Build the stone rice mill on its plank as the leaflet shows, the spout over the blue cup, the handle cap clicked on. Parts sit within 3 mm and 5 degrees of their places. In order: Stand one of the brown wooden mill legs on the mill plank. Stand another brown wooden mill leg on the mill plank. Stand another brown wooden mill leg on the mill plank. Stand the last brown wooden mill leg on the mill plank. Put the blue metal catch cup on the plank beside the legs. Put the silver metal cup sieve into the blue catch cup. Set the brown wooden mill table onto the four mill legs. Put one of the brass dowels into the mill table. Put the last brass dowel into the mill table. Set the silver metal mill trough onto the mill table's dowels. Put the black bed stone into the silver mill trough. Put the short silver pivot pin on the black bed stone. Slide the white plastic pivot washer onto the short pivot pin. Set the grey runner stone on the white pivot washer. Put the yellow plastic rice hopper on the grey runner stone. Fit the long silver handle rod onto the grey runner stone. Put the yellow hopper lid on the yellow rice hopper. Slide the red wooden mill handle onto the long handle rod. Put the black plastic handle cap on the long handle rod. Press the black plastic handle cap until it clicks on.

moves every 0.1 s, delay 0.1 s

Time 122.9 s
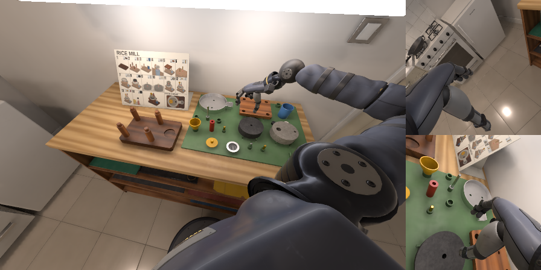C552 R563604380499600500427500568074t515502624i524591626m507591625r490540566l478539560e624550298 L364588217500600500589500453096t515512623i521394624m504394625r487393622l472396602e422526134 E466552

R553504514
R553503514500500499500
R553503514
R553503514
R553504514e497505507
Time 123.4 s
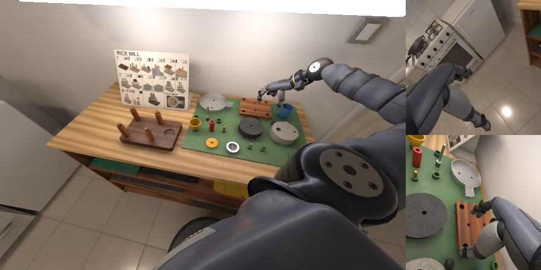C552 R589606386500600500427500568074t515502624i524591626m507591625r490540566l478539560e625551296 L364588217500600500588500453096t515512623i521394624m504394625r487393622l472396602e422526134 E466552

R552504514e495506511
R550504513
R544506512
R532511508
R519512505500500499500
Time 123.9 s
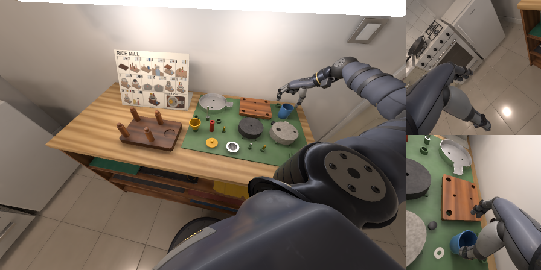C552 R616609393500600500427500568074t515502624i524591626m507591625r490540566l478539560e622553303 L364588217500600500588500453096t515512623i521394624m504394625r487393622l472396602e422526134 E466552

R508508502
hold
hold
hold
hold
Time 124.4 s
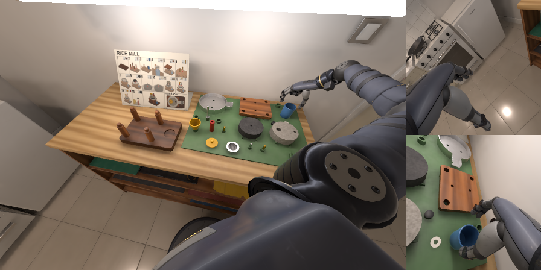C552 R618611394500600500427501568074t515502624i524591626m507591625r490540566l478539560e622553304 L364588217500600500588500453096t515512623i521394624m504394625r487393622l472396602e422526134 E466552

R507501503500504500500
R514501505500508500500
R520502507500512500500
R523503508500514500500
R521506508500513500500
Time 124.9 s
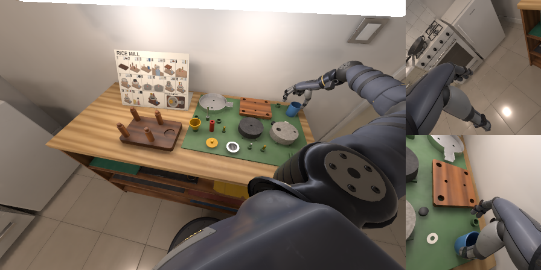C552 R625612396500600500436501577074t515502624i524591626m507591625r490540566l478539560e621553305 L364588217500600500588500453096t515512623i521394624m504394625r487393622l472396602e422526134 E466552

R516510506500510500500
R509514503500506500500
R504516501
R500515500
R500513500
